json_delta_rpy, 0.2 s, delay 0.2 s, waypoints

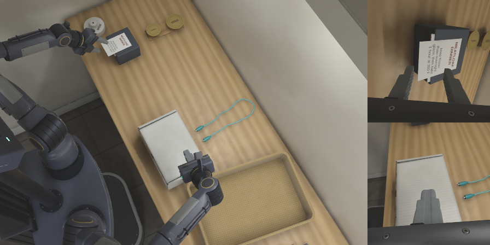R 500 -72 230, -1 79 -62, 100 1 0, 0. L 361 539 118, 61 7 -79, 78 9 61, 45. Base. Camera 305 -428 1571, 16 33 -93, 92 -38 2

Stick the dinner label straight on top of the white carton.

{"right": {"position": {"x": -0.3, "y": 0.5, "z": 0.8}, "rotation": {"roll": -0.5, "pitch": 0.1, "yaw": 0.0}}, "left": {"position": {"x": 21.0, "y": 5.1, "z": -32.7}, "rotation": {"roll": -0.3, "pitch": -0.4, "yaw": 0.6}}, "base": {"forward": 0.1, "left": 0.1, "turn_left": 0.0}}
